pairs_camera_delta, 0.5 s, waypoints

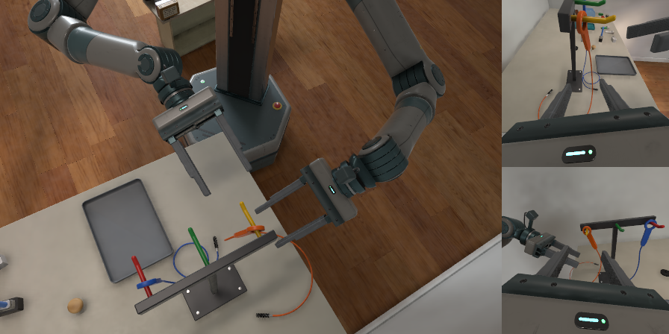R -48 20 660, 51 85 -9, -86 51 -2, 80. L 44 123 727, -78 53 31, -52 -84 14, 70. Camera 889, 7 -43 -90

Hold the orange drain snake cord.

R: position x=+0 y=+0 z=+0 | L: position x=+43 y=-30 z=-17 rotation rx=+0.1 ry=+0.1 rz=+0.2
